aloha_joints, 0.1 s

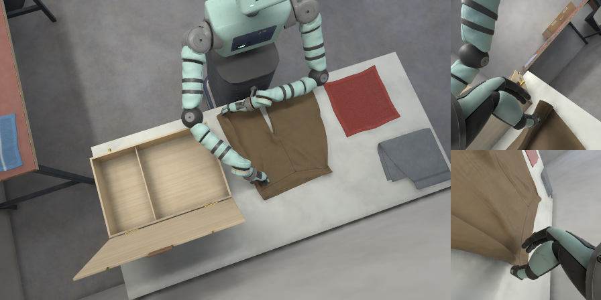R joints 69 39 -58 60 98 -55 -37, 669 -153 851, 31 -16 -94, 32 95 -5, 39, tips 13 14 105, 18 65 105, 4 65 105. L joints 55 19 -68 106 71 -43 0, 302 -176 862, -4 -42 -91, 8 90 -42, 33, tips 13 -16 104, 18 -62 105, 3 -62 105. Torso joints 235. Base. Camera 744 -350 2243, -19 7 -98, 32 95 1
[0.961, 0.331, -1.193, 1.845, 1.245, -0.750, 0.002, 0.41, 0.013, -0.016, 0.104, 0.018, -0.062, 0.105, 0.003, -0.062, 0.105, 1.212, 0.678, -1.011, 1.048, 1.704, -0.957, -0.648, 0.48, 0.013, 0.014, 0.105, 0.018, 0.065, 0.105, 0.004, 0.065, 0.105, 0.235, 0.000, 0.000, 0.000]

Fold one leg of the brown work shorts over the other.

[0.963, 0.332, -1.194, 1.840, 1.252, -0.746, -0.005, 0.41, 0.013, -0.016, 0.104, 0.018, -0.062, 0.106, 0.003, -0.062, 0.105, 1.214, 0.674, -1.010, 1.041, 1.706, -0.958, -0.651, 0.48, 0.013, 0.014, 0.105, 0.018, 0.065, 0.105, 0.004, 0.066, 0.105, 0.235, 0.000, 0.000, 0.000]
